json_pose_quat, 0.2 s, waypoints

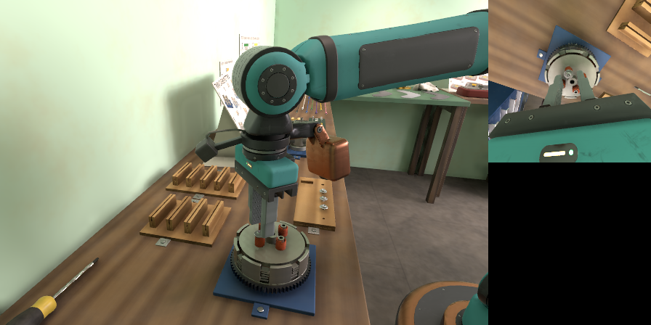R 642 369 100, 0 0 -100, 72 -69 0, 28. Camera 532 744 371, 32 -86 -39, -93 -36 1
{"arm": {"position": [0.642, 0.369, 0.100], "rotation": [0.000, -0.919, -0.394, 0.000], "gripper": 0.028}}

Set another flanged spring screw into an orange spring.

{"arm": {"position": [0.631, 0.339, 0.110], "rotation": [0.000, -0.862, -0.506, 0.001]}}
